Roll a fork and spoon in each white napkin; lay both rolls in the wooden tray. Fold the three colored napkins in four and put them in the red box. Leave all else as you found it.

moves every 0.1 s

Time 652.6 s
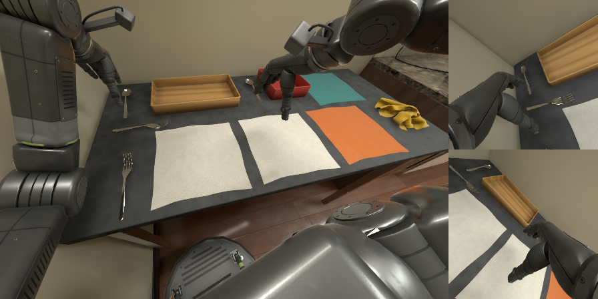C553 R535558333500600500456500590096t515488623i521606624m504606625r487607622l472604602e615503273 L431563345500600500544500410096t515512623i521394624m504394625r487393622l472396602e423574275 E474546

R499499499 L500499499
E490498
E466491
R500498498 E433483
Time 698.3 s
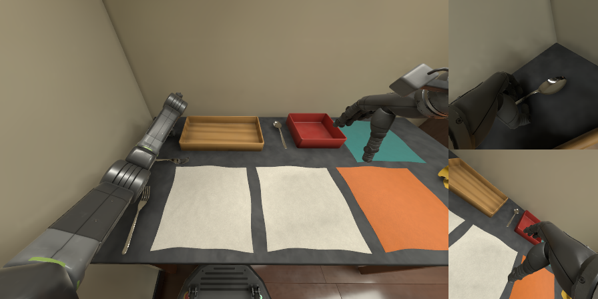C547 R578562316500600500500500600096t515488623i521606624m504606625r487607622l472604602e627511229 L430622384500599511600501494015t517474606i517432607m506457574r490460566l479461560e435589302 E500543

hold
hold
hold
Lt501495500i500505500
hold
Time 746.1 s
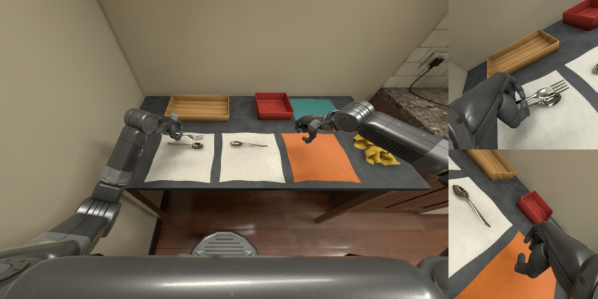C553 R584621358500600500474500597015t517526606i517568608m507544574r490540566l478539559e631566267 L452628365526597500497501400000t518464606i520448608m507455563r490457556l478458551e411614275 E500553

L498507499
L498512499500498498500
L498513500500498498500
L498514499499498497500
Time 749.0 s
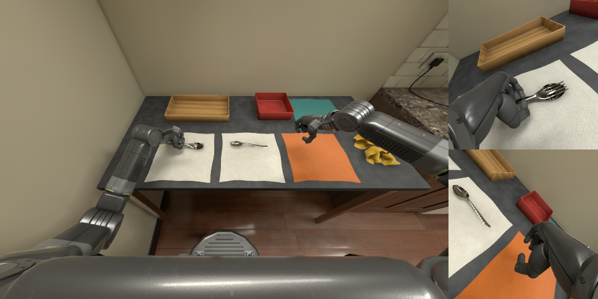C553 R584621358500600500474500597015t517526606i517568608m507544574r490540566l478539559e631566268 L451644365531595500502499400000t518465606i520447608m507455563r490457556l478458551e413619268 E500553

Lt500502500i500498500
Lt500503500i500497500
Lt500507500i499490500m500501505r500501504l500501501
Lt499509500i498487500m500501506l501502505
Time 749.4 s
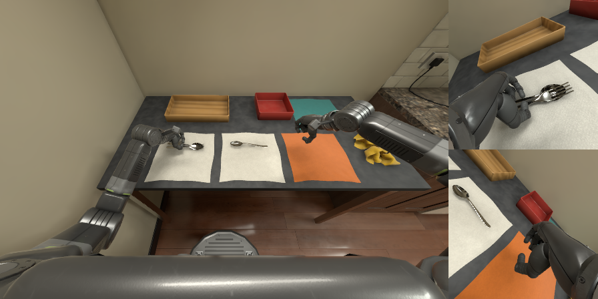C553 R584621358500600500474500597015t517526606i517568608m507544574r490540566l478539559e631566268 L451644365531595500502499400005t518469606i519443608m507456564r490458557l478458551e413619268 E500553

Lt499505500m500500506r500503504l500501504
Lt500501500m499500506r500501505l501502504
Lt500499500m499500505r500501505l500501504
Lr500499503l500501504
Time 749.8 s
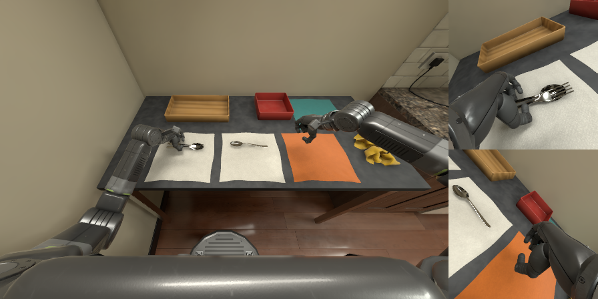C553 R584621358500600500474500597015t517526606i517568608m507544574r490540566l478539559e631566268 L451644365531595500502499400014t517474606i518433608m506456572r490460563l479461556e413619268 E500553

Lm500500502r500500502l500500502
hold
hold
L499489499500499502500
L500479499499497505500
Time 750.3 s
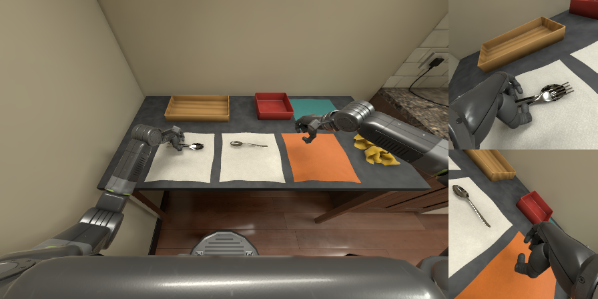C553 R584621358500600500474500597015t517526606i517568608m507544574r490540566l478539559e631566268 L451643365530595500502499400014t517473606i518432608m506457574r490460566l478461559e413619269 E500553

L500477500499495506500
L499483499498494505500
L496488498498491504500
L493491496498488503500
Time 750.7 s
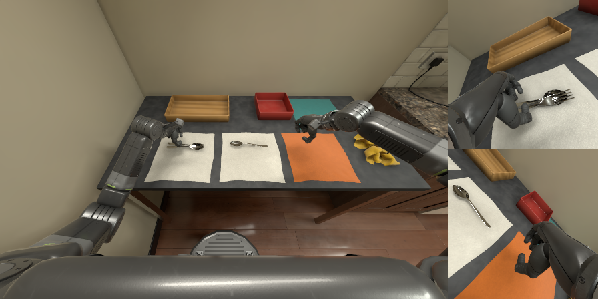C553 R583621358500600500474500597015t517526606i517568608m507544574r490540566l478539559e631566267 L450636365523597500511498401014t517473606i518432608m506457574r490460566l478461559e414617272 E500553

L489493495498486503500
L485494493498485503500
L481494492497485503500
L476494490497484504500
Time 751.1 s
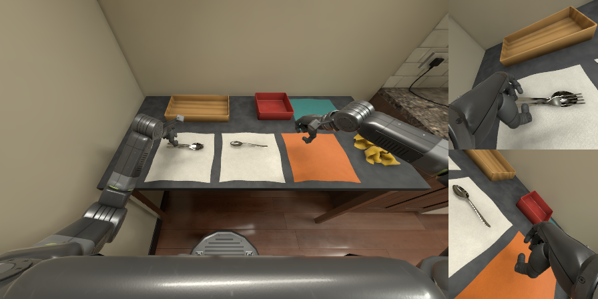C553 R583621358500600500474500597015t517526606i517568608m507544574r490540566l478539559e631566268 L445634363519598502531495405014t517473606i518432608m506457574r490460566l478461559e415618272 E500553

L472495489497483504500
L469496487497482504500
L467496486497481504500
L467497486497480504500
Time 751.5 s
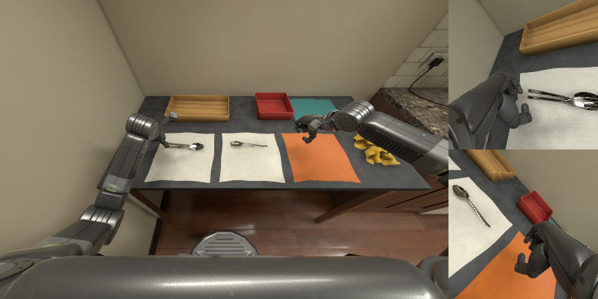C553 R584621358500600500474500597015t517526606i517568608m507544574r490540566l478539559e631566268 L433632358514599502553494415014t517473606i518432608m506457574r490460566l478461559e413618270 E500553

L469497487497480504500
L471499488496480504500
L473499488497480504500
L475500489498479503500
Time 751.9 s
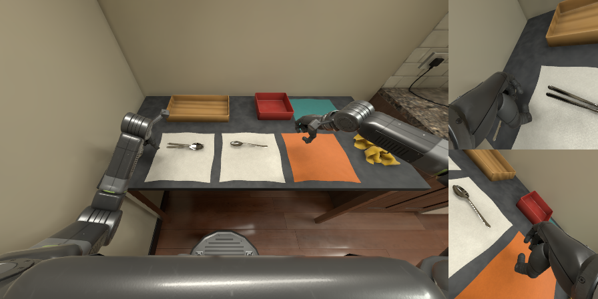C553 R584621358500600500474500597015t517526606i517568608m507544574r490540566l478539559e631566268 L421632354508600500574494434014t517473606i518432608m506457574r490460566l478461559e412618270 E500553

L477501489499480502500
L478503489499481502500
L479503489499482502500
L480504490499482502500
